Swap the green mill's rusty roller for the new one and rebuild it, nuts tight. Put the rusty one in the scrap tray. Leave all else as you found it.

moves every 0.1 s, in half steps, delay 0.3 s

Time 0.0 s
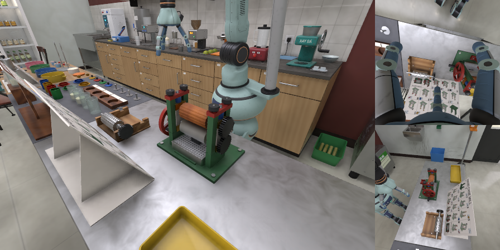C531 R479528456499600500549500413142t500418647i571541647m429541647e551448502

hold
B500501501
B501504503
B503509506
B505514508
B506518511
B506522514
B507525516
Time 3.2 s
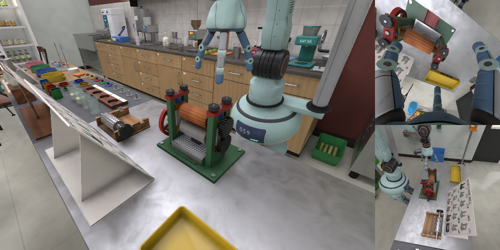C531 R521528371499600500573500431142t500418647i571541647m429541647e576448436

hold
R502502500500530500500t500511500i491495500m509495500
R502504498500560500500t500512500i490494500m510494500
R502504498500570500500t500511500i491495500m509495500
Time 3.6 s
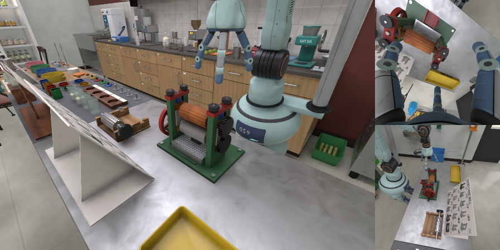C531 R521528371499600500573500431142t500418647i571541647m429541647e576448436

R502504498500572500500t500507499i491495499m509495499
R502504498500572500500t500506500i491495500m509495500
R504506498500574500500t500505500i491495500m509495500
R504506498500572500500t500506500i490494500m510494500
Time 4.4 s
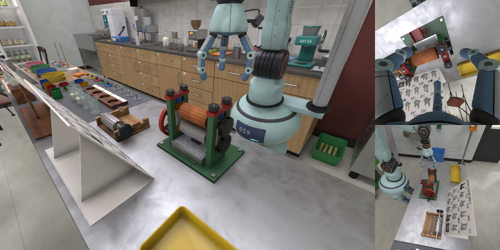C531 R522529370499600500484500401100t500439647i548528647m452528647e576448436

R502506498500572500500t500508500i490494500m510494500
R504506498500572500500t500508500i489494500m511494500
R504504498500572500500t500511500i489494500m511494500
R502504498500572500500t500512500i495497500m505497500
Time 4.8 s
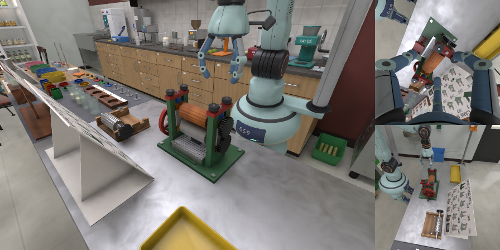C531 R522530370499600500434500425075t500449647i537521647m463521647e576448435

R502504498500572500500t500512500i495497500m505497500
R502504498500574500500t500513500
R502504498500574500500t500511497i484491494m516491494
R504506498500572500500t500504500i499500500m501500500
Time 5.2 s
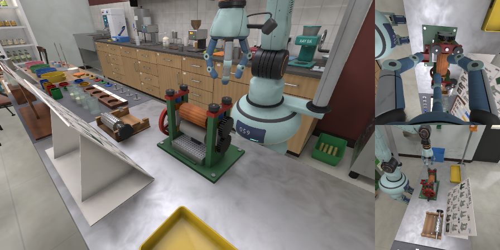C531 R523531370500600500404500471050t500462647i526515647m474515647e575448435

R504506498500570500500t500501500
R502506498500572500500i507504502
R502506498500574502500
R504506498500574502500
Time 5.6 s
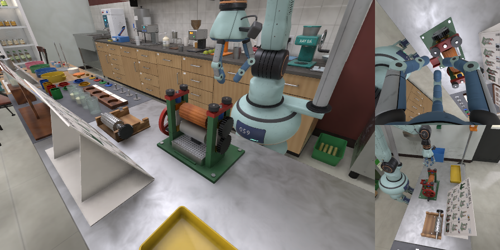C531 R524533369500600500403500526032t500473646i519511645m481511645e575448435

R504508498500572500500
R502508498500572500500
R502510498500574500500
R504514498500586500500
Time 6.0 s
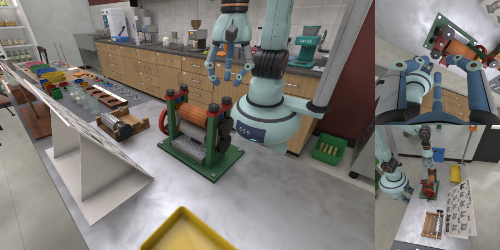C531 R524534369499600500432500573039t500472646i524514646m477514647e575448435

R504518498500592500500
R502524498500576500500
R502528498500552500500
R500520498500526500500
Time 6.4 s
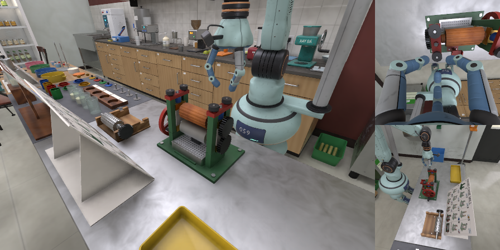C531 R525537369500600500486500599039t500472646i524514646m477514647e575448434

R500508500500508500500
hold
hold
hold
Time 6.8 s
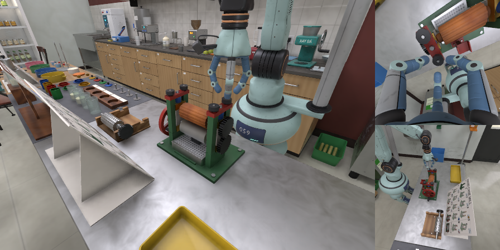C531 R525541368500600500519500598039t500472646i524514646m477514647e574448433

R500512502
R500522502t500504500i496498500m505497499
R500526502
R500524502t500504500i496498500m505497500
R500514502t500504500i496497500m504497500
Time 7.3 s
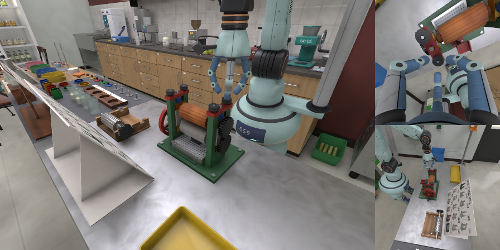C531 R525542368500600500520500598039t500472646i524514646m477514647e574448433

R500504500t500504500i496497500m503498500
Rt500504500i496497500m504497500
Rt500499500i496498500m499500500
Rt500503499i495498498m505497498
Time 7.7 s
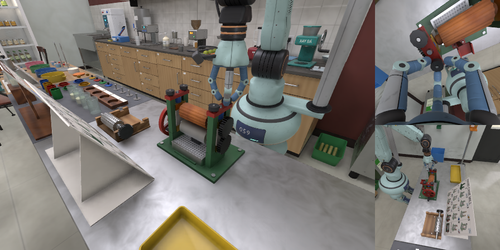C531 R525547369500600500519500598029t500477646i520512646m482511647e573449432

Rt500509496i489494494m512493494
R500502498502492502500t500511495i487493492m514492492
R500500498500450500500i488493493
R500500500500406500500t500509496m513492493
R500500500500384500500t500509496i487492493m514492493
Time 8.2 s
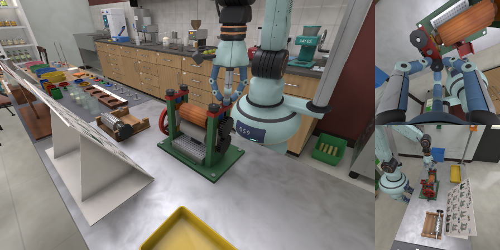C531 R525547369500600500519500598024t500480646i517510647m483510647e573449432

R500498500500380500500t500511495i486491492m516491491
R500498500500382498500t500513494i484490491m518490490
R500500500500382498500i483490491
R500500500500380498500i483490490
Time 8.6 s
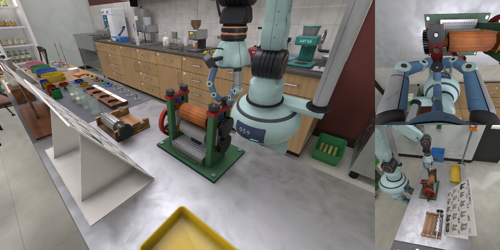C531 R525547369499600500462500592023t500480646i516510646m483509646e573449432

R500498500500380500500
R500498502498380500500
R500500502498380498500
R500500502500380500500
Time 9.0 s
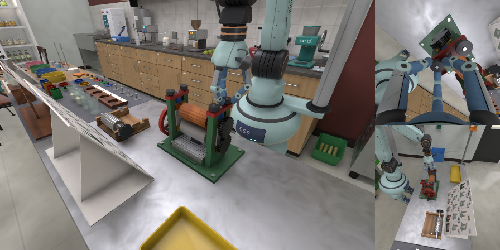C531 R525547368500600500404500528022t500480646i516509646m484509646e572449431

R500498502500380500500
R500498502500382500500
R500500502500382500500
R500498502500380500500
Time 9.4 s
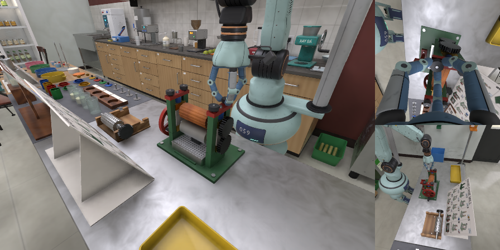C531 R525547368500600500419499442022t500480646i517509646m484509646e573449432

R498498502502382500500
R498500502502382500500
R498498502500382500500
R498498502500382498500
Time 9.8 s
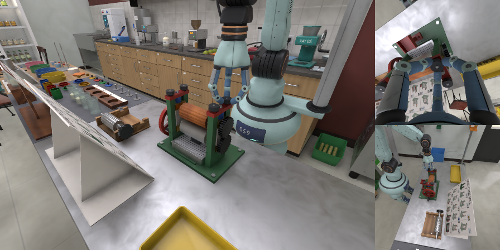C531 R525547368500600499496499400022t500481646i516509646m484510646e573449432

R498500500500382498500t500513494i482491490m517488490
R498498500500380500500
R498498500500382500500t500510496i486493493m513491493
R498500500500380500500t500503499i496497498m505497498
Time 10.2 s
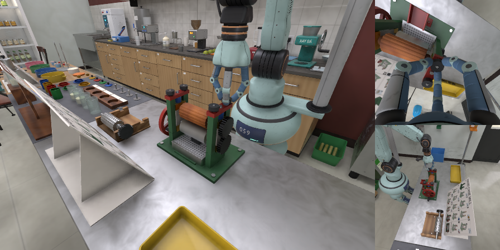C531 R526547369500600500575500434022t500481646i516509646m484510646e573449432

R498500500498398500500t500499500i501500500m500501500
R498500500500480500500t500497500i503501500m498502500
R500500500500570500500t500496500i503501500m498502500
R500500498500610500500
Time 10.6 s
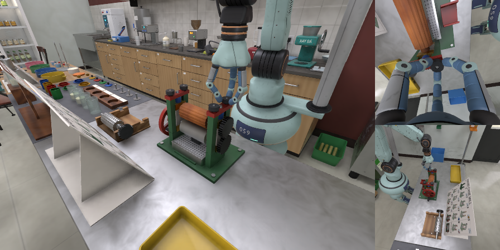C531 R525547369500600500598500517023t500481646i516510646m483510646e573449432

R500500500500618500500t500499500
R500500500500618500500i501501500m498500500
R500500500502618500500t500499500i502501500
R500500500502616500500m498500500
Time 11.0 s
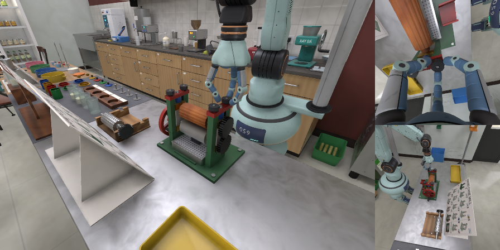C531 R525547369500600500599500489030t500477646i520511646m481512646e573449432

R500500500500618502500
R500500500500620502500
R500500500500618500500
R500500500500620500500t500499500
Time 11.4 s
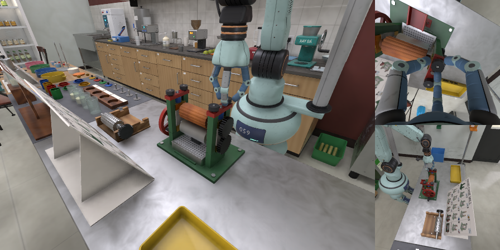C531 R525547369500600500554500416033t500476646i521512646m479512646e573449431

R500500500500618500500
R500500500500618500500
R500502500500620500500
R500502500500618500500
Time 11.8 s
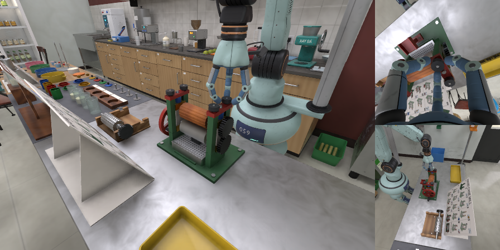C531 R525547369499600500467500406034t500475646i522512646m479512647e573449432

R500500500500618502500
R500500500500618502500
R500500500500620500500
R500500500500620500500t500500501
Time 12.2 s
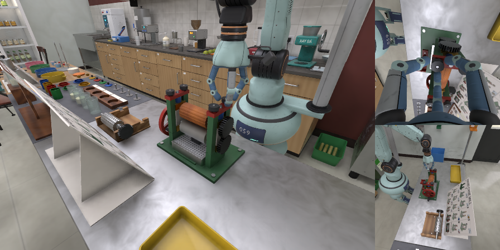C531 R525547369500600500406500467034t500475646i522512646m479512647e573449431

R500500500500618500500i501501501
R500500500500618502500
R500500500500616502500t500505500i496498500m504498500
R500500500500618500500t500506500
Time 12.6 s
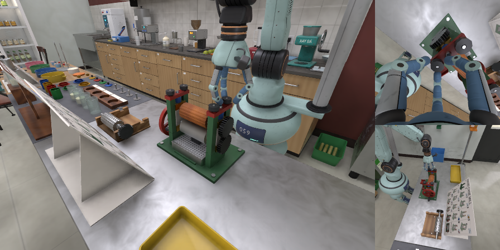C531 R525547369500600500415500553034t500475646i521512646m479512647e573449432

R500500500500610500500t500506500i495497500m504498500
R500500500500570500500t500505500i496498500m504497500
Rt500501499i496498500m500500499
R500500502502504500500t500504498i496498498m504498498
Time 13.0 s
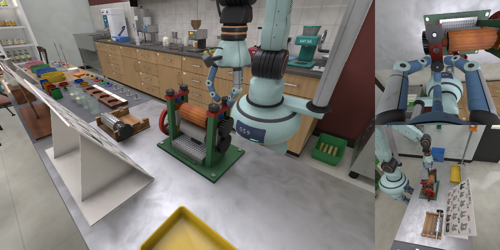C531 R525547369500600500488500599028t500478647i520511646m481511647e573449432

Rt500510495i489494494m511493494
Rt500516493i484491491m517490491
R500500500500492500500t500517492i482491490m518489490
R500500500498450500500t500515493i484492491m516491491
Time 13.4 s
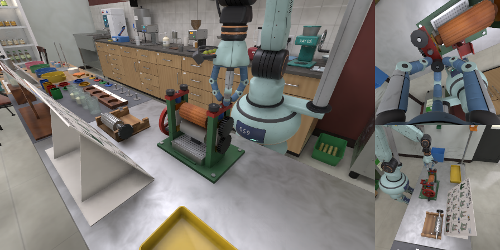C531 R525547369500600500520500598025t500479647i517509647m482511646e573449432

R500498502498404500500t500514494i485492492m515492492
R500498502500384500500t500513495m515493493
R500498502500382500500t500512495i487490493m515494493
R500498502500382498500i488491493
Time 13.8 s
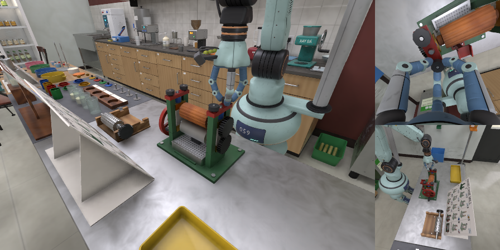C531 R525547368500600500504500600022t500481646i516510646m483509646e573449432

R498500502500382498500
R498500500500380500500m514494494
R498498500500382500500
R498500500500380500500m514495494
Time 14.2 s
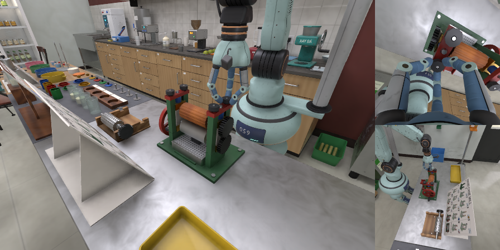C531 R525547369500600500426500567022t500481647i516510646m483509646e573449432

R498500500500382500500
R498498500500382500500
R498500500500380500500
R498500500500380498500
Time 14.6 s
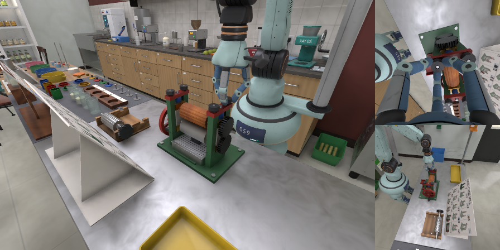C531 R525547369500600500402500482022t500481647i516509646m483509646e573449432

R498500500500382498500
R498500500500380500500
R500498500500380500500
R500500500500382500500
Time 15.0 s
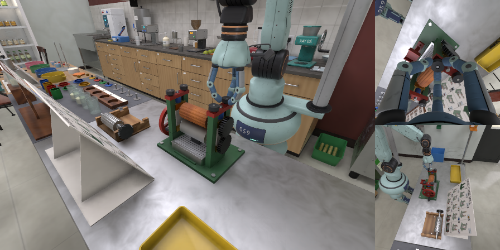C531 R525547369500600500452500412022t500481647i517510646m484510646e573449432

R500500500500382498500
R500498500500384498500
R500500500500382500500
R500500500500382500500
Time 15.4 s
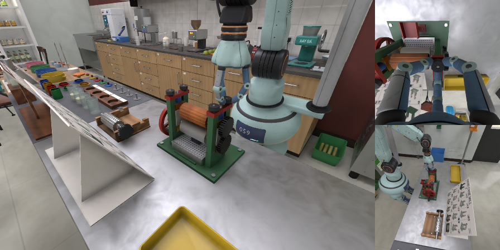C531 R525547369499600500540500408022t500481647i517510646m484510646e573449432

R500498500500378500500t500508496i490492495m510495495
R500500500500380500500t500503499i497497499m504498499
R500500500500398500500t500499500i501501500m499500500
R500500502500480500500t500497500i503502500m498502500
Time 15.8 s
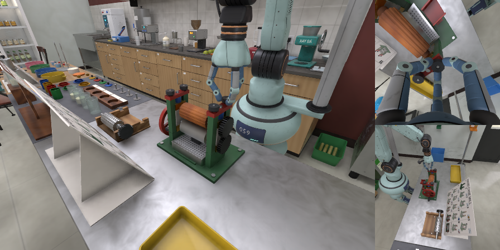C531 R525547369500600500596500472022t500481647i517510646m483510646e573449432

R500500500500570500500t500495500i505502500m496503500
R500500500500610500500t500494500i505502500m496503500
R500500500500618500500t500496500i503501500m497501500
R500500500500620500500t500499500
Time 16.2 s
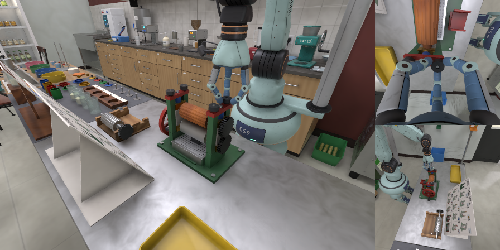C531 R525547369499600500595500531026t500479647i518511647m481511647e573449432

R500500500500620500500
R500500500500618500500
R500500500502616500500
R500500500502618500500
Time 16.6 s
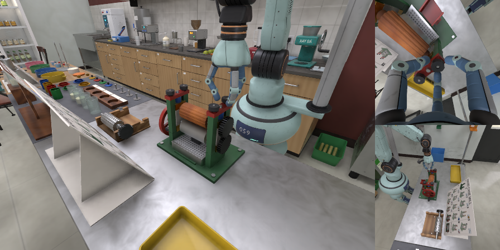C531 R525547369500600500585500447036t500474647i522513647m478513647e573449432

R500502500500618502500
R500502500500620502500
R500500500500618500500
R500500500500618500500
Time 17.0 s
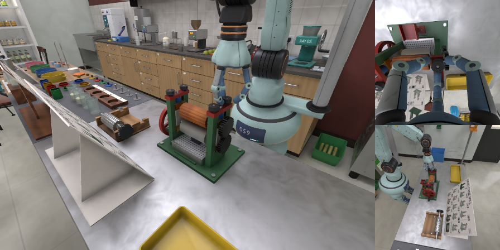C531 R525547369500600500512500401035t500475647i522513647m478513646e573449431

R500500500500618500500
R500500500500616500500
R500500500500618500500
R500500500500618502500
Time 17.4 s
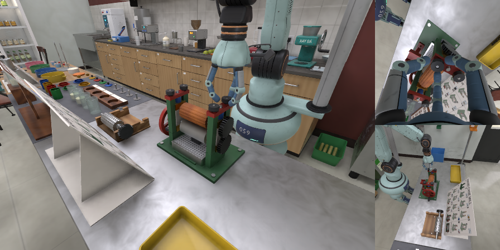C531 R525547369499600500429500430035t500475647i522513647m478513646e573449432

R500500500500618502500
R500500500500620500500
R500500500500620500500
R500502500500620500500
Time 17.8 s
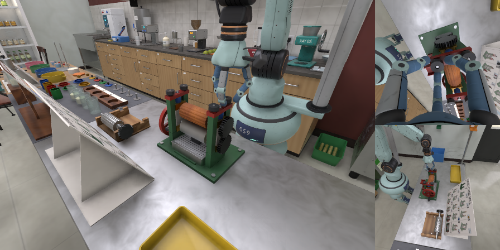C531 R525547369500600500401500510035t500475647i522511646m478513646e573449432

R500500500500618502500t500506500i496498500m504498500
R500500500502618502500
R500500500500610500500t500506500i496498500m504498500
R500500500500568500500t500501499i496498500m504497500
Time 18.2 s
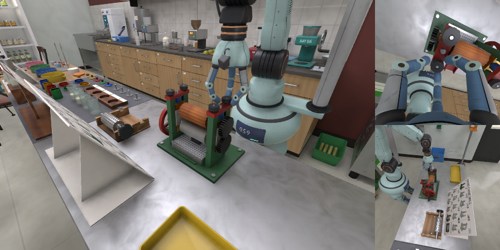C531 R525547369500600500447500585035t500475647i522512646m478513646e573449432

R500500502500524500500i496498500m500499500
R500500500i496498500m500499500
Rt500505499i497499499m504497498
R500500500500490500500t500509497i493496496m509494495
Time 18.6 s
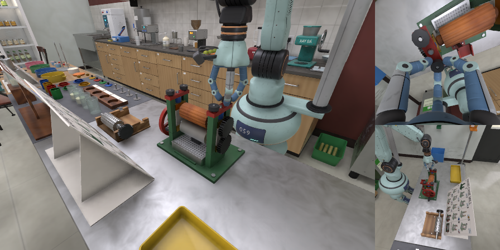C531 R525547369500600500518500598026t500480647i518510647m482511647e573449432

R500500500500450500500t500509497i491495495m511493495
R500500500500406500500
R500500500500384500500t500509496i492494495m511494495
R500500500500382500500t500510496i491493494m512493494
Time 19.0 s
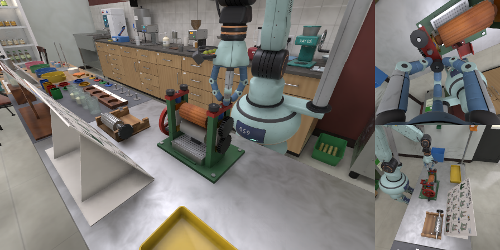C531 R525547369500600500517500599024t500480647i517510647m482511647e573449432

R500500500500382498500t500511496i489492494m513492494
R500500500500380498500t500511495i489491494m514492493
R500500500500382500500
R500498502500380500500
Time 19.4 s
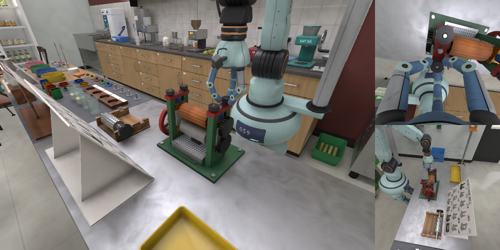C531 R525547369499600500442500582023t500481646i516510646m483510646e573449432

R500500502500380500500
R500500500500384498500
R500498500500380498500
R500500500500380500500
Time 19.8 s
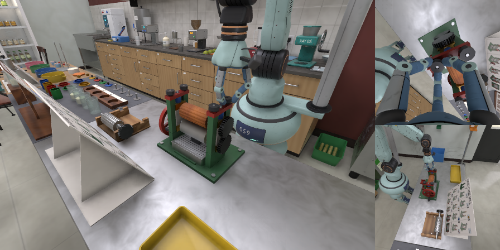C531 R525547369499600500400499504022t500481646i517509646m484510646e573449432

R500500502500382500500
R500498502500382498500i488492493m512491493
R500500500500382498500
R500500502500382500500
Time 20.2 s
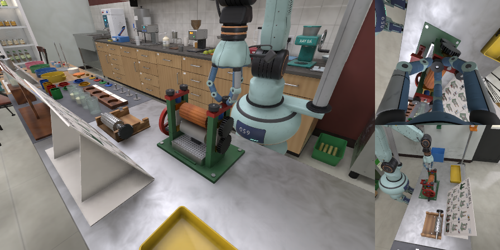C531 R525547368499600500434500425022t500481646i517509646m484511646e573449432

R498498502500380500500
R498498500500382500500
R498500500500382500500
R498500502500382500500
